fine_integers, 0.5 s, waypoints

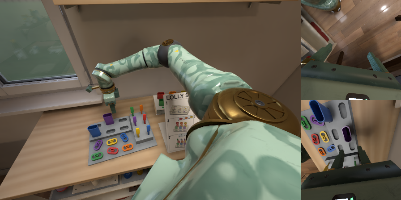R 528 -316 940, 0 1 -100, 80 -61 -1, 42. L 323 430 799, 0 0 -100, 0 100 0, 110. Base. Head -54 43. Camera 103 -67 1414, 43 -60 -68, -81 -58 0
52806,-31567,94005,-28093,-13913,10,4185,32336,43034,79854,10,-31403,-15,11000,0,0,0,-9464,7457

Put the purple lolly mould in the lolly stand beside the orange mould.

55049,-28010,92437,-28028,-14078,-94,4185,32324,43035,79851,10,-31410,-5,11000,-1,-13,5,-9452,7460
